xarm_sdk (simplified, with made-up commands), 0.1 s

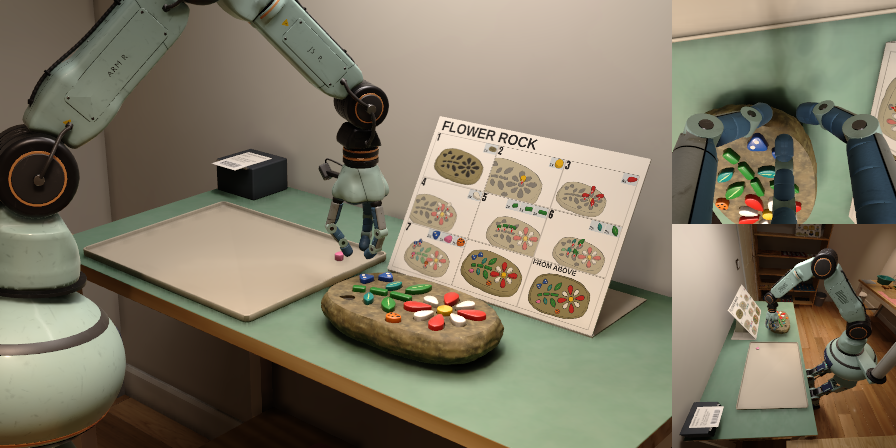R 447 -220 97, 0 0 -100, 80 -60 0, 26, tips 0 -20 147, 18 11 147, -18 11 147. Base. Camera -817 -1281 753, 70 62 -35, 66 -75 0
arm.set_servo_cartesian([446.8, -219.9, 96.9, -179.9, 0.2, 52.9])
arm.set_gripper_position(153)
arm.move_thumb(0.0, -20.4, 147.1)
arm.move_index(18.2, 10.5, 147.1)
arm.move_middle(-18.1, 10.6, 146.6)
base.move(0.0, 0.0, 0.0)

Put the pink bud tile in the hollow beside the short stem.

arm.set_servo_cartesian([474.0, -182.6, 92.9, -179.9, 0.2, 35.9])
arm.set_gripper_position(154)
arm.move_thumb(0.0, -20.5, 147.1)
arm.move_index(17.8, 10.2, 147.1)
arm.move_middle(-18.7, 10.8, 146.6)
base.move(0.0, -0.2, 0.0)
